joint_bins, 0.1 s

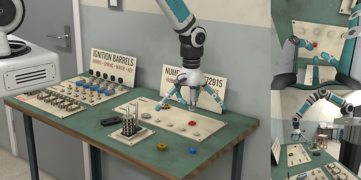R joints 6 59 83 0 39 -59, 661 -64 73, -1 0 -100, 60 80 0, 31, tips 0 -23 133, 112 -37 129, 14 19 132, -14 19 133, -112 -37 129. Torso joints 869. Base. Camera -225 -894 593, 58 74 -35, 78 -62 -1

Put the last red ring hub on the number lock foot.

128 135 122 128 127 127 49 128 128 128 128 128 128 128 128 128 128 128 128 128 128 128 128 128 128 128
